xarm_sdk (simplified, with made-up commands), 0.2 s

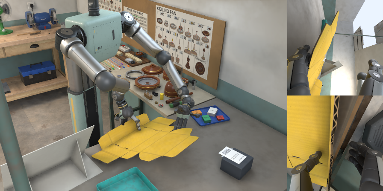R 368 -49 804, 44 4 -90, -89 -7 -44, 73, tips 0 -46 146, 23 46 147, 0 45 147, -23 46 147. L 654 -1 943, 28 -96 2, -1 2 100, 126, tips 0 95 133, 23 -74 147, 0 -74 146, -23 -77 145. Base. Camera 1297 -1147 1834, -53 69 -48, 79 61 0
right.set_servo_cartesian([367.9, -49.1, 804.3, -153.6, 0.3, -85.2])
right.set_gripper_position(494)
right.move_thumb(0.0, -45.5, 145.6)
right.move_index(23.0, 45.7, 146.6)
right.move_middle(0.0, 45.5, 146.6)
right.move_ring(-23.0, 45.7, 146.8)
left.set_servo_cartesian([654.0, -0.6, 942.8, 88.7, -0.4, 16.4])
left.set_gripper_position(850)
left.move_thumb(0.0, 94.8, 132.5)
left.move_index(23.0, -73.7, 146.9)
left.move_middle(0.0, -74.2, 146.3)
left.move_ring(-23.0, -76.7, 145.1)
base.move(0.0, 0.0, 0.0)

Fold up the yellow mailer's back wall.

right.set_servo_cartesian([366.2, -48.7, 796.4, -156.9, 0.3, -85.2])
right.set_gripper_position(395)
right.move_thumb(0.0, -35.5, 145.6)
right.move_index(23.0, 46.1, 146.5)
right.move_middle(0.0, 45.9, 146.6)
right.move_ring(-23.0, 46.1, 146.8)
left.set_servo_cartesian([650.9, 2.3, 947.9, 87.6, 0.1, 15.9])
left.move_thumb(0.0, 94.4, 133.5)
left.move_index(23.0, -73.3, 147.2)
left.move_middle(0.0, -73.8, 146.4)
left.move_ring(-23.0, -73.4, 146.8)
base.move(-0.1, 0.1, 0.0)
